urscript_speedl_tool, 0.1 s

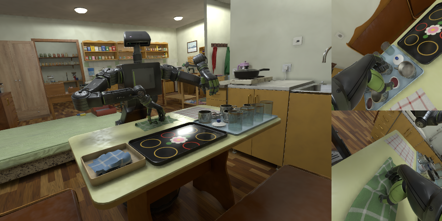R -88 313 1047, 1 100 -1, 75 0 66, 59, tips 15 10 124, 21 84 125, 4 84 125, -13 84 122, -28 85 110. L 241 158 1036, 0 100 0, -43 -1 90, 43, tips 14 -18 124, 21 -76 125, 4 -76 125, -12 -77 121, -28 -79 109. Base. Camera 328, -2 23 97, 100 7 0

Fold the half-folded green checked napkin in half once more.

speedl(in_tool([-0.001, 0.001, -0.031, 0.00, 0.00, 0.00]), a=5) # right
rq_move(98) # right
set_thumb([0.000, 0.000, 0.000]) # right
set_index([0.000, 0.000, 0.000]) # right
set_middle([0.010, 0.006, 0.010]) # right
set_ring([0.000, 0.000, 0.000]) # right
set_little([0.000, 0.000, 0.000]) # right
speedl(in_tool([0.038, 0.017, 0.011, 0.00, 0.00, 0.24]), a=5) # left
rq_move(140) # left
set_thumb([0.004, -0.013, 0.000]) # left
set_index([0.000, 0.000, 0.000]) # left
set_middle([0.000, 0.000, 0.000]) # left
set_ring([0.000, 0.000, 0.000]) # left
set_little([-0.001, 0.013, 0.000]) # left
set_base([0.000, 0.000, 0.00])
